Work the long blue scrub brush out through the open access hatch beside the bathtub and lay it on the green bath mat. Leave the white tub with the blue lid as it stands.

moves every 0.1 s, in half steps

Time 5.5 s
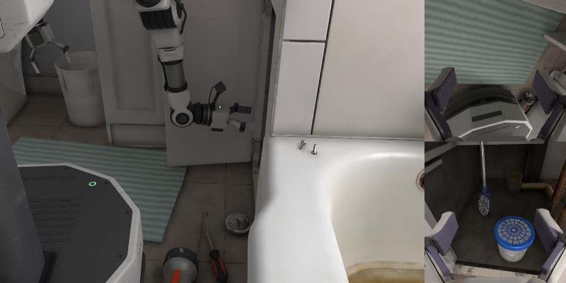C532 R535647523599513510511500401096e470563506 L374629572529596494596472509096e346534510

hold
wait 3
R500496500
Re501500504 Le501502502
hold
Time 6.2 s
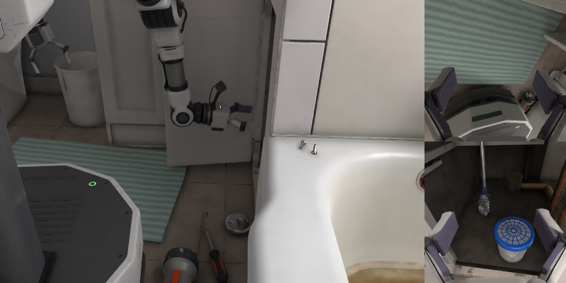C532 R535647523599514510511500401096e471562506 L374629572529596494596472509096e346534510

R499496498e502500510 L500496496e501498504
Re503500512 Le502494506
Re503500512 Le502496506
Re503500512 Le501498504
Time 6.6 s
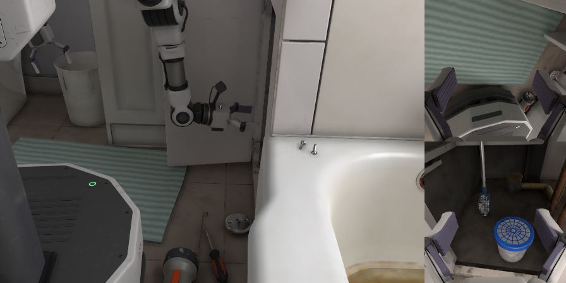C532 R535647523599514511511500401096e471561509 L374629572529596494596472509096e347531512

Re503500514 L499496496e501500504
Re504500516 Le501500504
Re506500515 Le501500504
Re506500515 Le501502504
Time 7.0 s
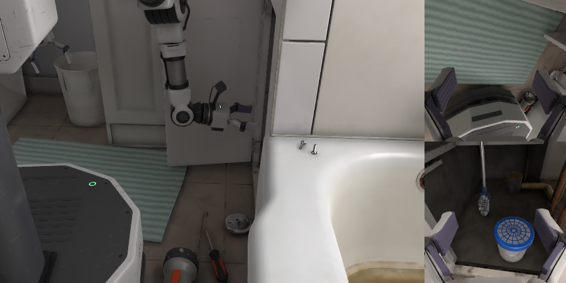C532 R535647522598514511511500401096e472561512 L374629572529596494596472509096e347529513

Re506502515 Le501502504
R500496500e508502514 L499496498e503504503
Re508500514 Le503506501
Re508502514 Le503506501
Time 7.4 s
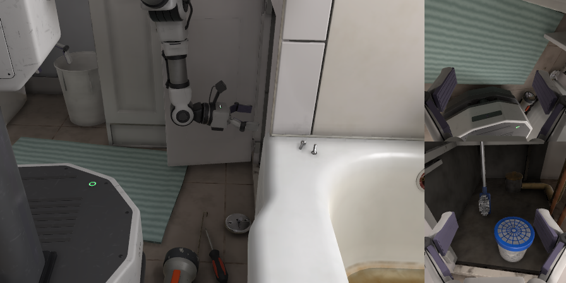C532 R535647523598514511511500401096e474561516 L374629572529596494596472509096e348528513

Re510502513 Le503508501
Re510502513 Le502510499
Re511502511 Le502510499
Re510502509 L499496498e501512497
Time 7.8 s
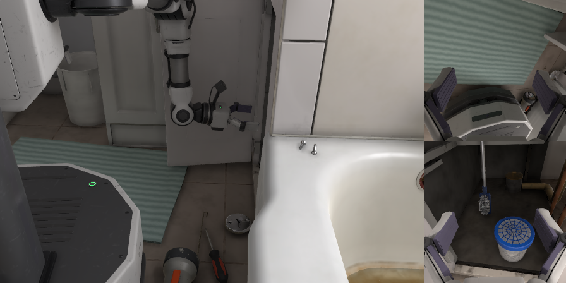C532 R535647523598514511511500401096e476560518 L374629572529596494596472509096e349528513

Re510504509 Le503512497
Re511504506 Le503514497
Re513504506 Le503516497
Re512504504 Le502516495
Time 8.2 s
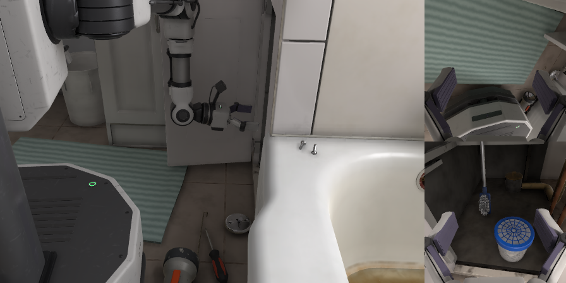C532 R535646523598514511511500401096e479560520 L374629571529596494596472509096e349529512

Re512504504 Le502518495
Re513504501 Le502518495
Re513504501 Le502520495
Re514504499 Le502520495
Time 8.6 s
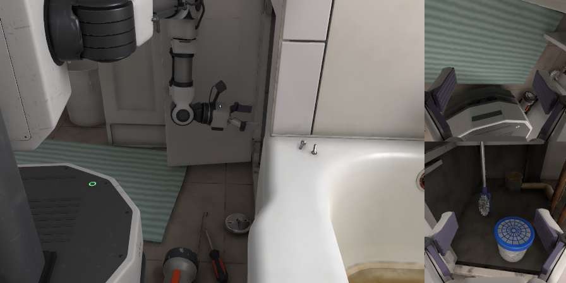C532 R535647523598514511511500401096e483560520 L374629571529596494595472509096e350531511

Re514504499 Le502520493
Re514504497 Le502522493
Re515504494 Le502522493
Re515506494 Le500524494
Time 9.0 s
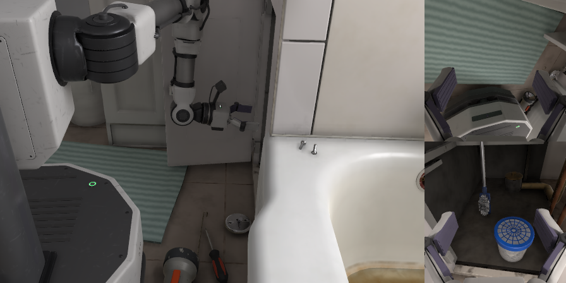C532 R535646523598514511511500401096e486560520 L374629571529596494596472509096e351534508

Re514506492 Le500524494
Re514506492 Le500524494
Re513506490 Le500524494
Re515506490 L499500498e500526494
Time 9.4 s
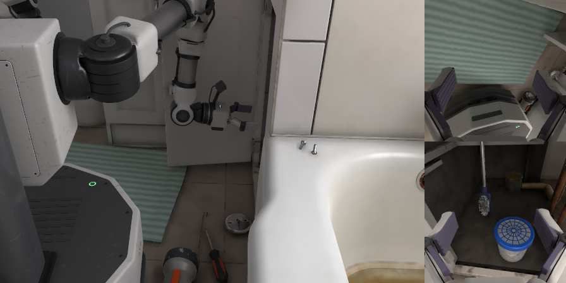C532 R535646523598514511511500401096e490561518 L374629571529596494596472509096e351538506

Re515506488 Le500526494
Re515508488 Le500526494
Re511508489 Le499524496
Re509508490 Le499522496
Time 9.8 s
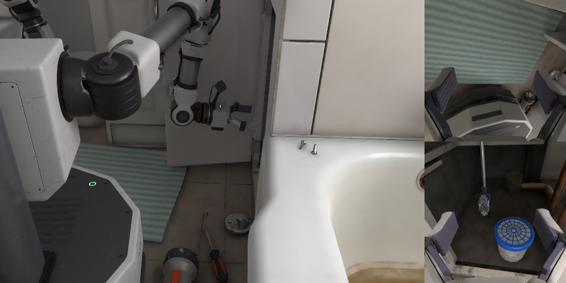C532 R535646523598514511511500401096e494561515 L374629571529596494596472509096e351542504

Re508508493 Le499520498
R499500498e508508493 Le499520498
Re508508493 Le499520498
L500500500
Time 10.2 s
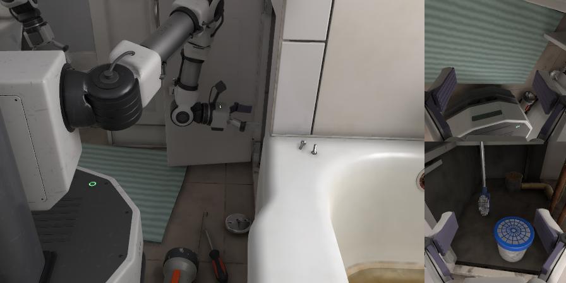C532 R535647522599514511511500401096e496562512 L374629571529596494596472509096e351544503

Re504506494 Le498516501
L499500498
Re504506494 Le498516501
hold
